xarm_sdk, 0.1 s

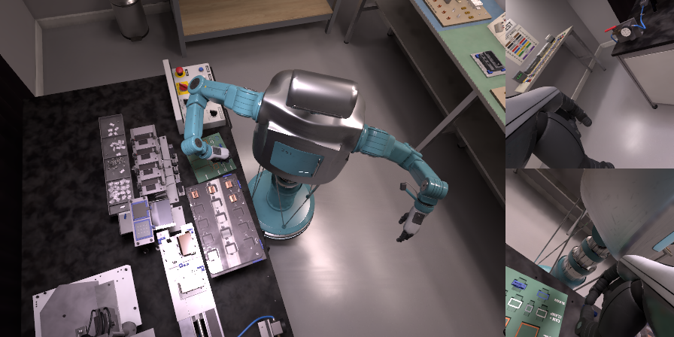R 163 -311 279, -2 5 -100, -44 89 5, 0, tips 18 37 106, 19 53 108, 6 45 64. L 265 465 412, 0 0 -100, -100 -1 0, 39, tips 15 -10 124, 15 -84 125, 6 -44 74. Base. Camera 811 -28 1634, -44 -9 -89, -32 95 6
right.set_servo_cartesian([162.8, -311.3, 278.7, 177.0, 0.0, -153.6])
right.set_gripper_position(0)
right.move_thumb(17.8, 36.5, 106.1)
right.move_index(19.3, 53.5, 107.9)
right.move_middle(6.3, 44.6, 63.8)
left.set_servo_cartesian([265.1, 464.9, 412.2, -179.9, -0.1, -89.6])
left.set_gripper_position(346)
left.move_thumb(15.1, -9.8, 124.1)
left.move_index(14.8, -84.0, 125.3)
left.move_middle(6.1, -43.8, 74.1)
base.move(0.0, 0.0, 0.0)

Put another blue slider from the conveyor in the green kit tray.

right.set_servo_cartesian([124.4, -306.0, 251.7, 177.0, 0.0, -144.6])
right.move_thumb(18.6, 42.6, 103.0)
right.move_index(20.0, 48.6, 104.7)
right.move_middle(6.3, 44.7, 63.7)
left.set_servo_cartesian([265.1, 465.0, 412.2, -179.9, -0.1, -89.6])
left.set_gripper_position(347)
left.move_thumb(14.4, -9.3, 124.1)
left.move_index(14.9, -83.4, 125.3)
left.move_middle(6.1, -43.8, 74.2)
base.move(0.1, 0.0, 0.0)
